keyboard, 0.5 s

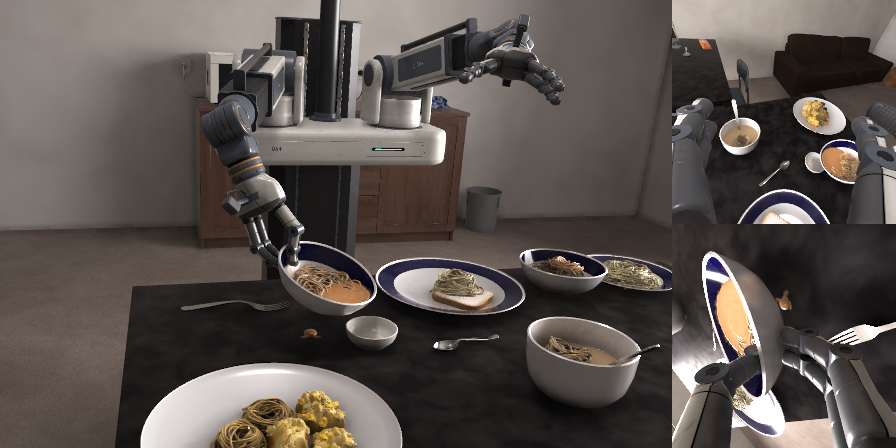R -65 371 1005, 45 86 -24, -77 51 39, 0, tips 0 -12 145, 12 3 145, -12 3 145. L 293 70 1073, -22 29 -93, -98 -9 20, 126, tips 0 75 145, 12 -74 147, -12 -74 147. Camera 483, 2 29 96, 100 -5 0

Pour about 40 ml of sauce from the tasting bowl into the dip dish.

-
